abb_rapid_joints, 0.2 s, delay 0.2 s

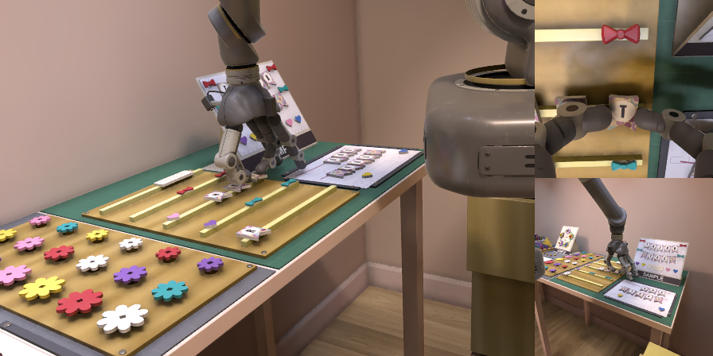R joints -3 42 -40 115 31 44 38, 482 -243 15, 0 -2 -100, -40 -92 2, 21, tips 0 -24 158, 30 107 170, 0 20 159, -30 108 170. Torso joints 715. Camera 151 700 321, 29 -91 -30, -96 -28 -9
MoveAbsJ [-3.4,41.9,-39.6,115.2,31.3,43.7,38.1], vmax, fine, tool0;
g_MoveTo 21.1;
Set_thumb [0.0,-24.0,157.7];
Set_index [30.3,106.9,170.3];
Set_middle [0.0,20.4,159.1];
Set_ring [-30.3,107.7,170.3];
Set_torso [715.5];

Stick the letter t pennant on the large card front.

MoveAbsJ [-5.0,42.2,-40.8,115.5,31.2,43.3,40.6], vmax, fine, tool0;
g_MoveTo 4.4;
Set_thumb [0.0,-20.0,155.7];
Set_index [30.3,99.9,174.3];
Set_middle [0.0,15.4,157.1];
Set_ring [-30.3,102.5,173.5];
